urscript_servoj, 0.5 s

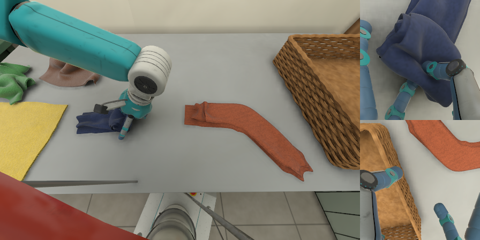R joints 65 60 -66 115 82 -87 16, 403 -236 259, 0 -1 -100, 62 78 0, 60, tips 0 -37 124, 96 0 109, 0 36 123, -92 0 112. L joints 42 33 -84 99 46 -102 1, 289 248 25, -8 50 -86, -16 85 50, 3, tips 0 12 121, 76 0 122, 0 -5 118, -82 0 119. Torso joints 578. Base. Head 20 60. Camera 139 23 375, 47 17 -87, 34 -94 0
servoj([1.1262, 1.0440, -1.1528, 2.0142, 1.4296, -1.5255, 0.2858]) # right
rq_move(134) # right
set_thumb([0.000, -0.037, 0.124]) # right
set_index([0.096, 0.000, 0.109]) # right
set_middle([0.000, 0.036, 0.123]) # right
set_ring([-0.092, 0.000, 0.112]) # right
servoj([0.7274, 0.5718, -1.4639, 1.7203, 0.7944, -1.7801, 0.0150]) # left
rq_move(248) # left
set_thumb([0.000, 0.012, 0.121]) # left
set_index([0.076, 0.000, 0.122]) # left
set_middle([0.000, -0.005, 0.118]) # left
set_ring([-0.082, 0.000, 0.119]) # left
set_torso([0.578])
set_base([0.000, 0.000, 0.0000])
set_head([0.3510, 1.0495])

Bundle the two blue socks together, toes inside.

rq_move(135) # right
set_index([0.096, 0.000, 0.108]) # right
set_ring([-0.096, 0.000, 0.108]) # right
servoj([0.6571, 0.7990, -1.3589, 1.9549, 0.7960, -1.5538, -0.0146]) # left
rq_move(255) # left
set_thumb([0.000, -0.008, 0.108]) # left
set_middle([0.000, 0.018, 0.099]) # left
set_base([0.000, 0.000, -0.0005])
set_head([0.3523, 1.0489])
